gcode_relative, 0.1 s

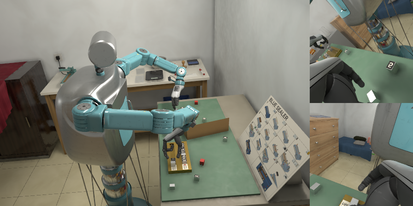R 369 -106 83, 7 -54 -84, -99 -13 0, 21, tips 15 22 124, 15 71 125, 6 44 74. L 349 422 57, 0 0 -100, 22 98 0, 23, tips 15 -21 124, 16 -73 125, 6 -44 74. Base. Camera 498 -1062 912, -17 86 -48, 99 14 -10

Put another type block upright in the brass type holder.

T1 G91 G1 X-0.3 Y-0.2 Z-7.9 A0.0 B0.0 C0.0 S21.2
T2 G91 G1 X0.0 Y0.0 Z0.0 A0.0 B0.0 C0.0 S22.7
